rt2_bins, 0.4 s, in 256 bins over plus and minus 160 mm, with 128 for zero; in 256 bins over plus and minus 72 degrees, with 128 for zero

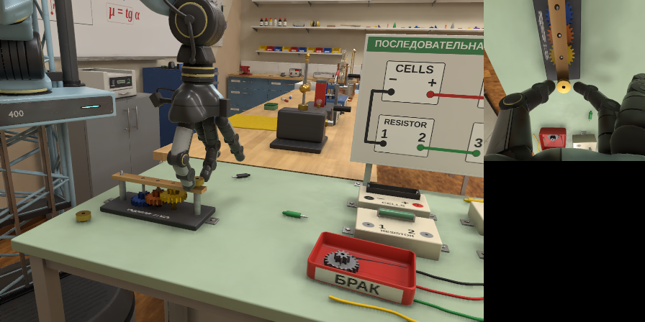R 743 64 915, -1 0 -100, -25 97 0, 34, tips 0 -29 176, 30 122 159, 0 27 178, -30 124 157. Camera 1235 -385 1148, -62 73 -29, 76 65 3

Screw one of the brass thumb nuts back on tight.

0 129 128 128 129 128 201 199 128 128 128 128 128 128 128 128 128 128 128 128
